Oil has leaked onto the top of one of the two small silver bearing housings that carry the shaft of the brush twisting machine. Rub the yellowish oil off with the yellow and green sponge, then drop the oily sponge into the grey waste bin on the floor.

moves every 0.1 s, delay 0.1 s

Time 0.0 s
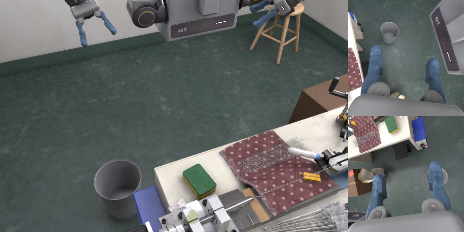C546 R448605423539578451411520460072e475547472 L558602447425565512508491599072e624572502

hold
B505498504
B516495515
B532490529
B545486541
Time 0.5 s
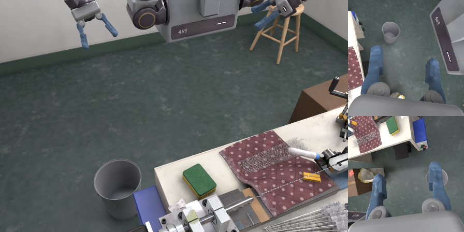C546 R452605414541578453412520456072e477547464 L561602443425565509504491599072e625572500

B552484547
B551485547
B543487540
B531491529
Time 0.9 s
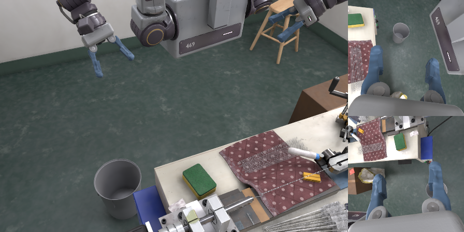C546 R469605383547578459419520445072e486547437 L573602426424565499491491599072e627572492

B515495514
hold
hold
hold
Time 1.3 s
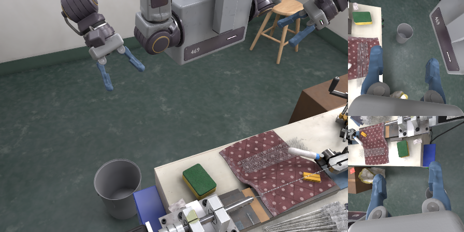C546 R471605379548578460420520443072e488547432 L575602424424565498489491599072e628572490

hold
hold
hold
R507511498500500501500e507501500
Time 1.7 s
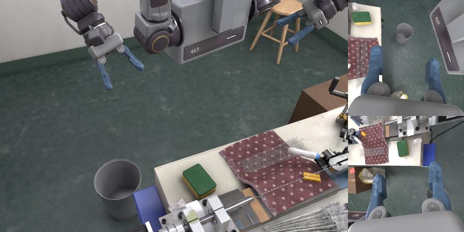C546 R472605379548578460420520443072e488547432 L575602424424565498489491599072e628572491

R515523495500500502500e516502496
R526538491500501504500
R533549489500501505500
R538556488500501506500
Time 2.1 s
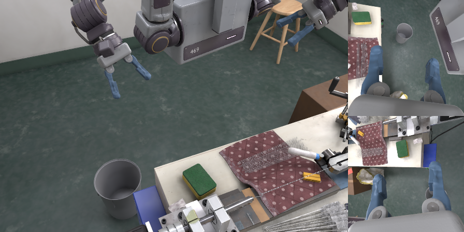C546 R478615376546579460419518444072e494549429 L575602424425566498489491599072e628572491

R539560488500501507500
R540561488500501507500e546528465
R540561488501502507500e556544455
R539559488500501507500e564561453
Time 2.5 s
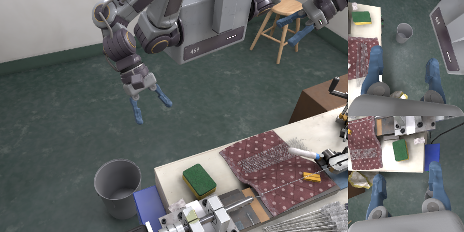C546 R491633372540583460418512444072e508557418 L575602424425566498489491599072e628572490

R537556489500501506500e558559465
R537556489500501506500e545548483
R538558489500501505500e534533497
R540560489500502506500e524521506
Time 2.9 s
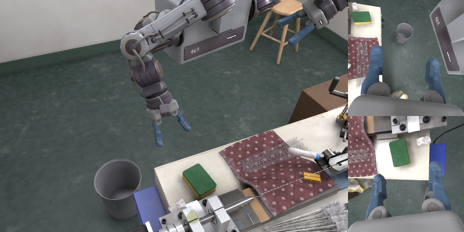C546 R502652368533586460416507446072e524573409 L575602424425566498489491599072e628572490

R541560488499501506500e517514506
R539553489499501505500e510508504
R532545491499501504500e486491492
R524530493499501503500e471481487
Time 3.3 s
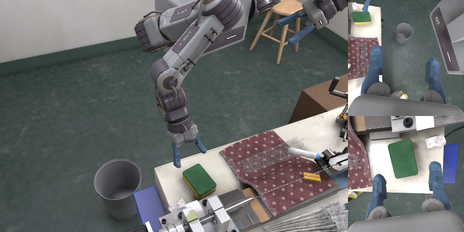C546 R513670365527588460415502447072e527576409 L575602424425566498489491599072e628572491

R516515495e472481489
hold
R505500499499500500500
hold
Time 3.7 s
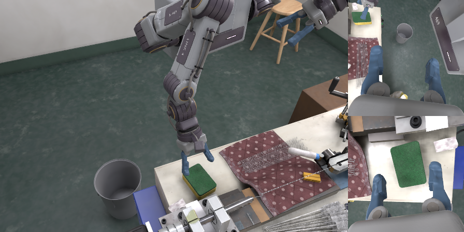C546 R517674363525588459415500447072e520572406 L575602424424565497489491599072e628572491

hold
R500502499
R501510498e496504491
R501519497e492510482
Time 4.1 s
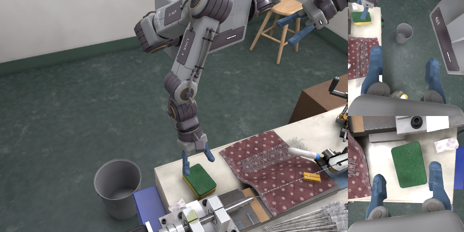C546 R518674363526588459415500447072e520572406 L575602424424565497489491599072e628572491

R502527496e489514476
R502530495e488518474
R502530496e492521477
R502527496e496521481
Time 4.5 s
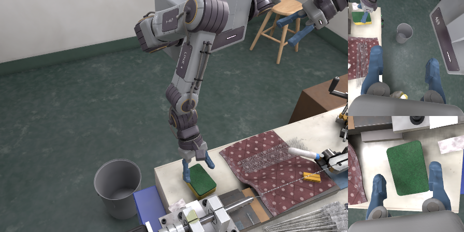C546 R518683362526588459415500447072e516577398 L575602424424565497489491599072e628572491

R501520497e499516488
R501512499e500510493
hold
R500502500
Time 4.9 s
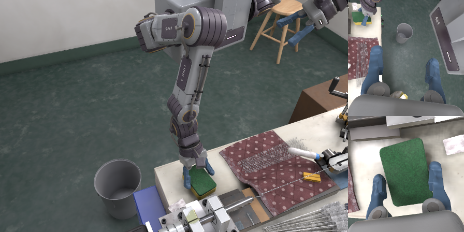C546 R519688361526588459415500447072e516581395 L575602424424566497489491599072e628572491

hold
R500500500499500500464
R500500500
Re494499497
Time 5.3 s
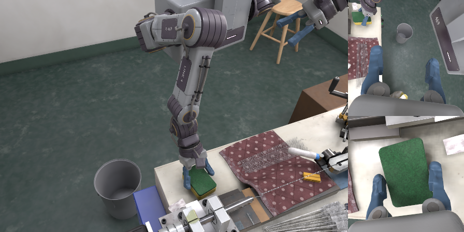C546 R518689361526587459415500447071e516581395 L575602424424565497489491599072e628572490

hold
hold
hold
hold
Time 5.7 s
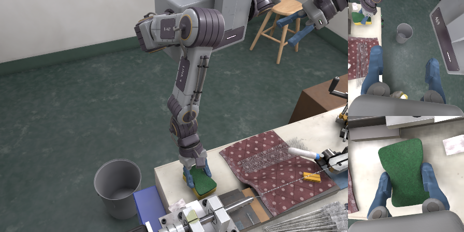C546 R519688361526587458415500447041e515581394 L575602423424565497489491599072e628572491

hold
hold
hold
R499486498
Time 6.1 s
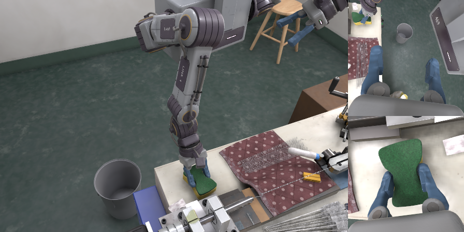C546 R519688361526587458415500447038e515581394 L575602423424565497489491599072e628572491

R499470496
R498450493
R497438490
R495433484500500499500e480454536
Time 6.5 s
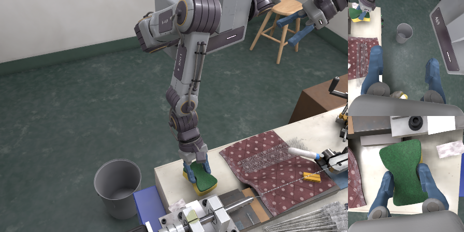C546 R518679360526587458415499447037e513574398 L575602424424565497489491599072e628572491

R492434476
R488443463499500499500
R484454451
R481470441499500499500
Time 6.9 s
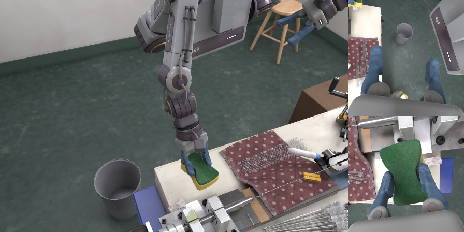C546 R515657350526587458415500447037e504560408 L575602424424565497489491599072e628572491

R479484437
R480494442498500499500e472517469
R482499451e471517472
R488501468e477512481
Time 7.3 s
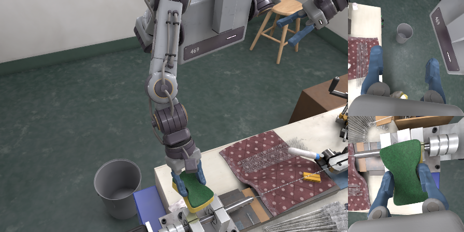C546 R509653331527586457415501447037e495565399 L575602423424565497489491599072e628572491

hold
hold
hold
R500500499
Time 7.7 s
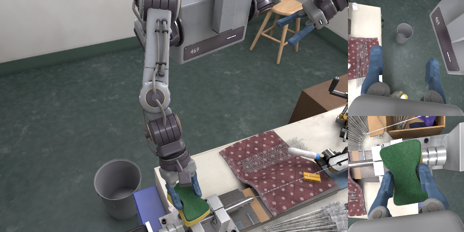C546 R507654327528586456415500447037e492566396 L575602424424565497489491599072e628572491

hold
R500501499
R501508498e496504495
R503515496e493508491
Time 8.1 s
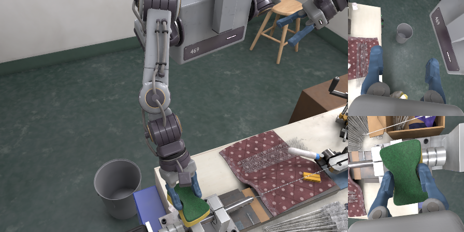C546 R507654327528586456415500447037e492566396 L575602424424565498489491599072e628572491

R503520495e494512488
R504521494e497514488
R506516491e497513489
R510509487e495512490
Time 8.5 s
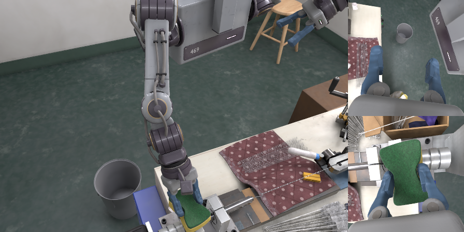C546 R509660325528586456415500447037e490570392 L575602424424565498489491599072e628572491

R512504480e493513489
R513502475e493516487
R508501479e494514489
R501501487
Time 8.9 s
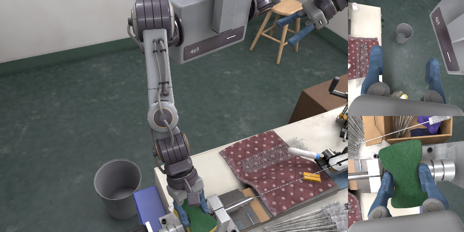C546 R512661318527586456415500447038e488575389 L575602423424566497489491599072e628572491

R493501503
R488501515
R488501523
R491502523
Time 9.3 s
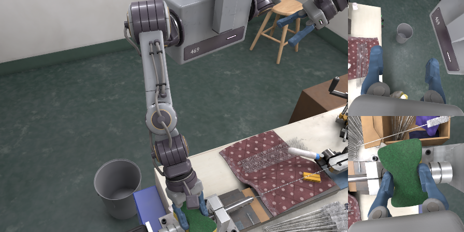C546 R510661320528585456415500447038e486573390 L575602423424565497489491599072e628572491

R499502513
R506502500
R511501486
R513501478
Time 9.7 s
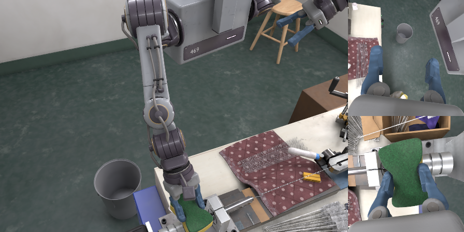C546 R510661322527585456415500447038e486572390 L575602424424565498489491599072e628572490

R508501479
R502501487
R493501503
R489501516
